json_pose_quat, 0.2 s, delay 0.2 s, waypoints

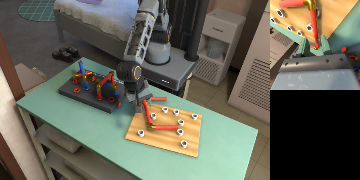R 501 170 944, -25 24 -94, 66 -67 -34, 36. Base. Camera 1107 490 1623, -64 -39 -66, -54 84 3
{"arm": {"position": [0.501, 0.170, 0.944], "rotation": [0.161, -0.910, -0.376, 0.070], "gripper": 0.036}, "base": [0.000, 0.000, 0.000]}

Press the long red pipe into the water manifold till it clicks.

{"arm": {"position": [0.505, 0.170, 0.940], "rotation": [0.174, -0.916, -0.356, 0.067]}, "base": [0.001, 0.000, 0.000]}
